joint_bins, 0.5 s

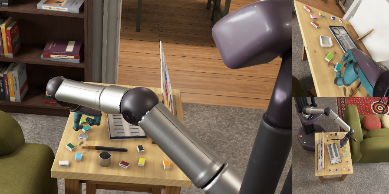R joints -29 63 -13 44 -25 83 108, 686 158 13, 0 0 -100, 17 -98 0, 22, tips 16 21 106, 17 72 107, 6 43 74, -10 40 66, -22 39 60. Torso joints 546. Base. Camera -326 554 818, 72 -45 -52, -48 -87 9

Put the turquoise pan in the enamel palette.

128 132 128 129 128 123 131 59 128 128 128 128 128 128 128 128 128 128 128 128 128 128 128 128 128 128 128
